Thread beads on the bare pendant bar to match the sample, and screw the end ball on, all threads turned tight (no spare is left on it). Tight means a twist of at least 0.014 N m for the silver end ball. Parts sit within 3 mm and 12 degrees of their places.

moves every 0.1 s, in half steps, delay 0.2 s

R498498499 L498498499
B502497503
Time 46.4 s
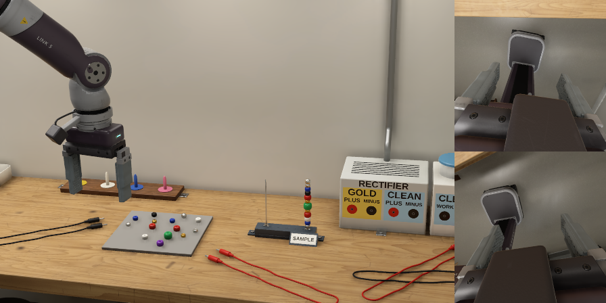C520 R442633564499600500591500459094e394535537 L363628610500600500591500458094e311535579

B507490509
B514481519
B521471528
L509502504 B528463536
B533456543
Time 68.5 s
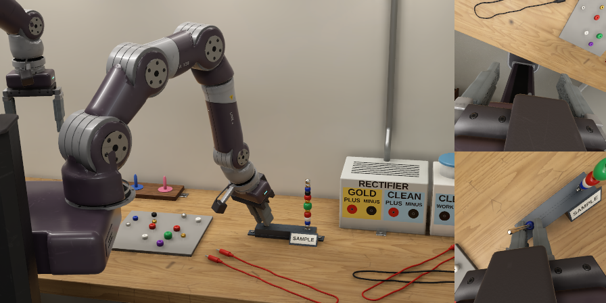C520 R521695662532588536574500433014e487579625 L396628647500600500600500498094e362536597

hold
R498498499500500500497
R499498496502500499510
hold
hold
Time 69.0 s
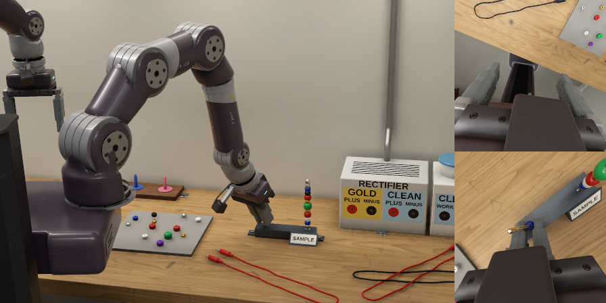C520 R521695662532588536574500433014e487579625 L396628647500600500600500498094e362536597

hold
hold
hold
R498482499
R498466499498500501500
R498454499491500506500
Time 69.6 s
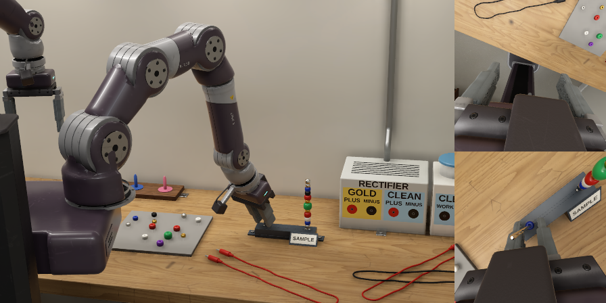C520 R521695662532587536574501433024e487579624 L396628647500600500600500498094e362536597

R498448499483500515500
R498446499477500521500
R497448497473500524500
R499448496473500524500
R497446497473500524500
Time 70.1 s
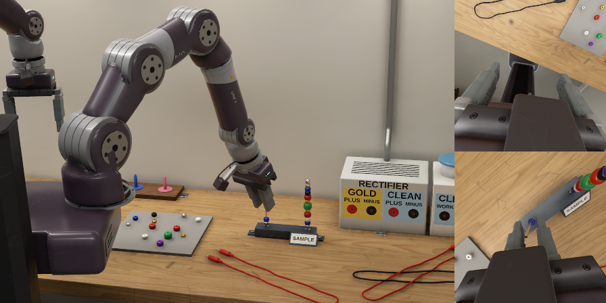C520 R520684662524593527574500433024e484569622 L396628647500600500600500498094e362536597

R497446497473500524500
R495446497475500523500
R482438503484496517500
R465434509492492508500
R437458521497488503500
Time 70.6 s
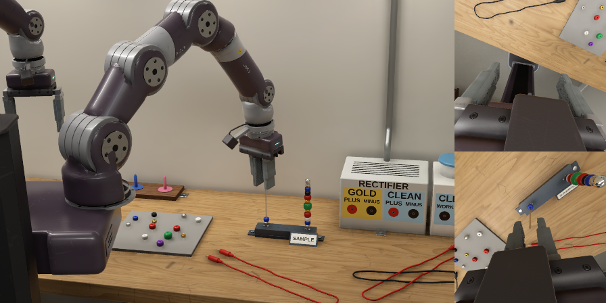C520 R520670662504600504574500433024e484566622 L396628647500600500600500498094e362536597

R415492531498484501500
R412528534500480500500
R421552531500478500500
R426568526500478500500
R430570525500478500500
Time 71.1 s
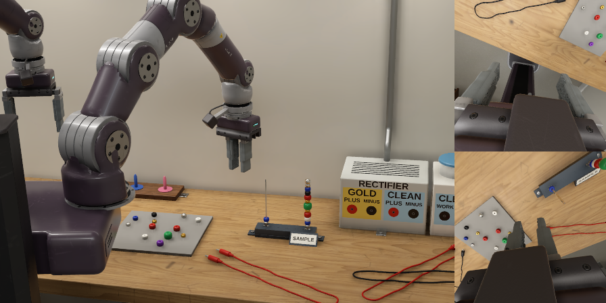C520 R504664668500600500582500442024e475561625 L396628646500600500600500498094e362536597

R430572523501480502500
R430572525502480501500
R439570520502482499500
R453564517502486499500
R472552510
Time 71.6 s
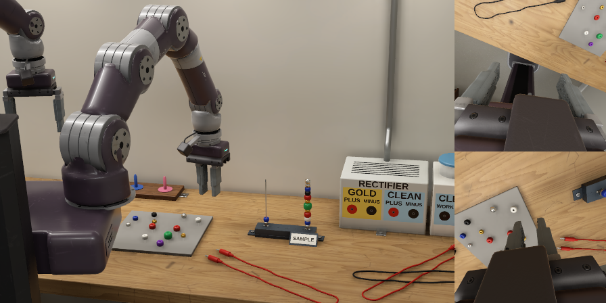C520 R486683675500600499591500459024e468572636 L396628647500600500600500498094e362536597

R486538504
R496520499
hold
hold
hold
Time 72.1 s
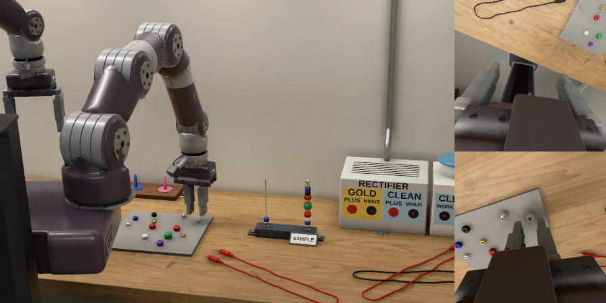C520 R479696678500600500594500465024e466581641 L396628647500600500600500498094e362536597

R500508500500498500500
R500520500
R498526499
R498524499
R498514499
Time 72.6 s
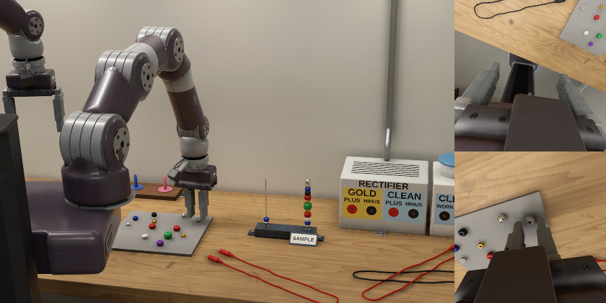C520 R479699678500600500594500466024e466583642 L396628647500600500600500498094e362536597

hold
hold
R499496496502500499497
R499496498500500500497
R499498498500500500497
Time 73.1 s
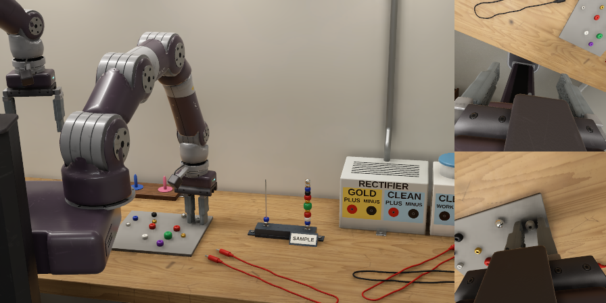C520 R479702678500600500594500466024e466586643 L396628647500600500600500498094e362536597

R498498499
R498498499500500500497
hold
R498498499500500500497
hold
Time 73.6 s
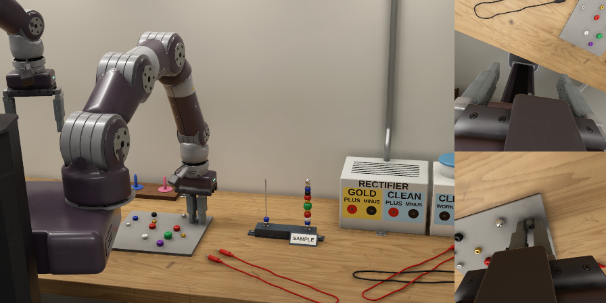C520 R479702678500600500594500466015e466586642 L396628647500600500600500498094e362536597

R499498498500500500497
R499498498500500500497
R499498498502500499497
R497498497502500499497
R497498497500500500497
R498498499500500500497
R500494500500500500497
R499480498500500500497
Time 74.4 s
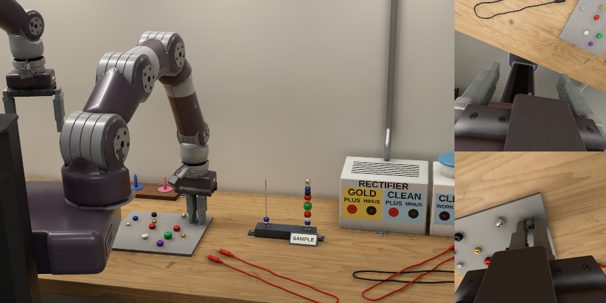C520 R479702678500600500594500466014e466586642 L396628647500600500600500498094e362536597

R501462498500500500497
R512434493500500500497
R527412486500502500497
R544410480500512500497
R557420474500522500497
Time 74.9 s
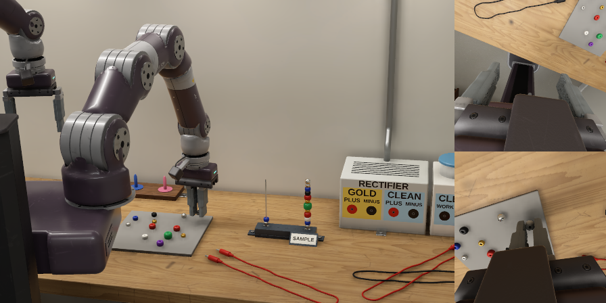C520 R481694678500600500594501466014e466580640 L396628647500600500600500498094e362536597

R566424470498526499497
R570422469498524499497
R576428467500526500497
R580436466500528500497
R585452463498524501497
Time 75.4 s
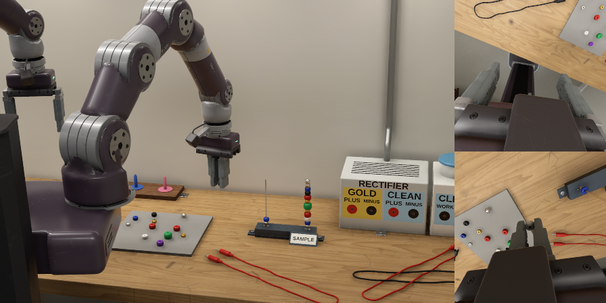C520 R496673671500600500587500450014e472565629 L396628647500600500600500498094e362536597

R587468462498518499497
R570484469499514498497
R548492479499510498497
R522498488499504498497
R504498493500500500497
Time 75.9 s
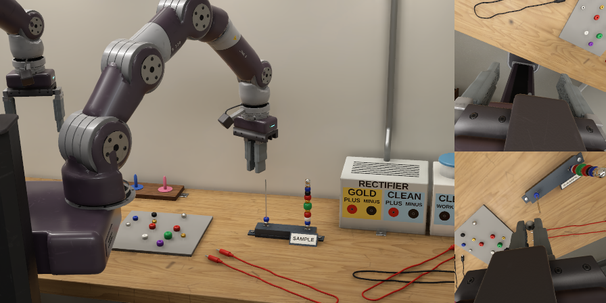C520 R517662663499600500575501434014e482563621 L396628647500600500600500498094e362536597

R497498497500500500497
R498498499499500498497
R498498499499500498497
R498498499500500500497
R498500499500500500497
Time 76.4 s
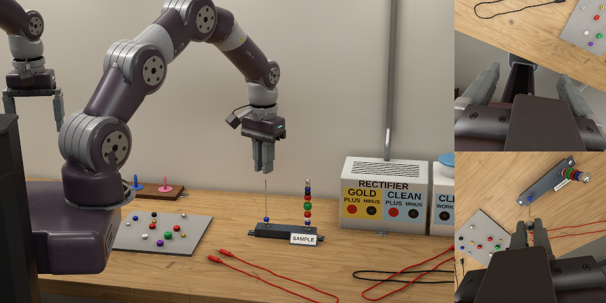C520 R520662662500600500574500433014e483563620 L396628647500600500600500498094e361536597

R498510499500500500497
R498522499500500500497
R499524498500500500497
R500522500502500499497
R499526498502500499497
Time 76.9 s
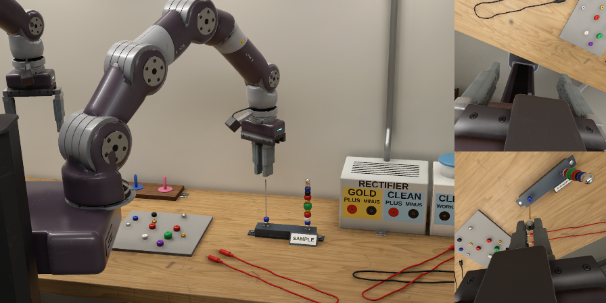C520 R520665662500600500574500433014e484565621 L396628647500600500600500498094e362536597

R498530499503500497497
R498534499510500491497
R498536499518500483497
R500534500523500479497e498490499 Le501502502
R500534500525500477497
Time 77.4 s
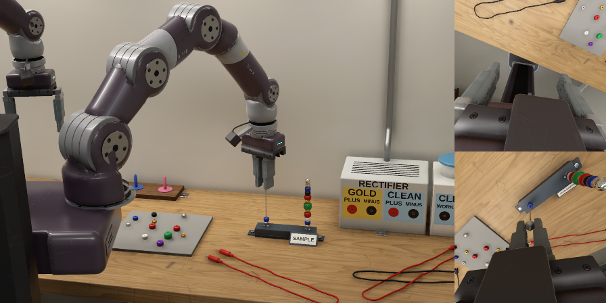C520 R520673662502600503574500433014e485568622 L396628647500600500600500498094e361536597

R499538498525500477500
R498538499527500476500
R500536500527500476500
R500536500523500479500
R498534499517500485497
